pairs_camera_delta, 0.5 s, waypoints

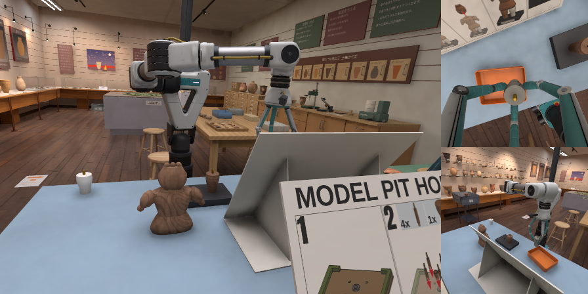R 169 11 817, -7 96 26, -84 -20 50, 36, tips 0 -24 198, 22 13 199, -20 11 199. Base. Camera 349, 6 -96 -26

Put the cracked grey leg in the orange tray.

position x=+42 y=+39 z=+37 rotation rx=-0.2 ry=+0.4 rz=-0.2 grip=-14 thumb thumb_x=+0 thumb_y=+12 thumb_z=-4 index index_x=-16 index_y=-11 index_z=-6 middle middle_x=+15 middle_y=-8 middle_z=-5 | base forward=+0 left=+1 turn_left=+0.0
